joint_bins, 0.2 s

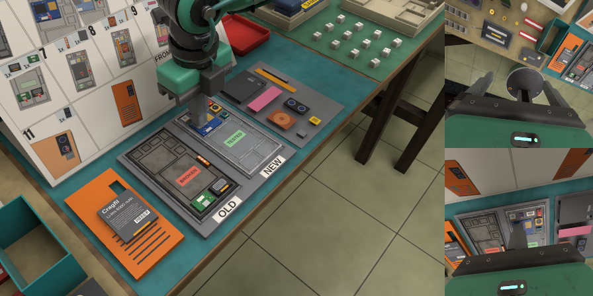R joints 89 49 -96 109 -92 85 -106, 550 -229 35, -1 0 -100, -23 -97 0, 0. L joints 103 45 -81 113 -74 103 -109, 499 183 234, 0 0 -100, 0 -100 0, 110. Torso joints 531. Camera 306 128 467, 31 -56 -77, -87 -49 1

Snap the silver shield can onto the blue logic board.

127 127 127 127 127 127 128 1 128 128 128 128 128 128 128 255 128
